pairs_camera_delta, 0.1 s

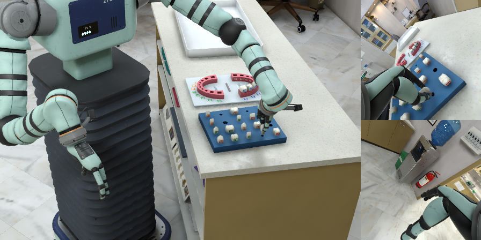R -210 154 1175, 0 82 57, 63 44 -64, 81, tips 13 -10 103, 18 89 104, 3 90 105. L 280 20 1614, 1 83 56, 23 55 -81, 4, tips 12 -27 105, 13 -50 106, 5 -37 58. Base. Camera 999, 0 -82 -57

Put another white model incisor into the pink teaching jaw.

R: position x=+0 y=+0 z=+0 | L: position x=+0 y=-21 z=-10 rotation rx=+0.3 ry=-0.7 rz=+0.1 grip=-4 thumb thumb_x=+1 thumb_y=-8 thumb_z=-2 index index_x=+1 index_y=+9 index_z=-3 middle middle_x=+0 middle_y=+0 middle_z=-3 | base forward=+0 left=+0 turn_left=+0.0
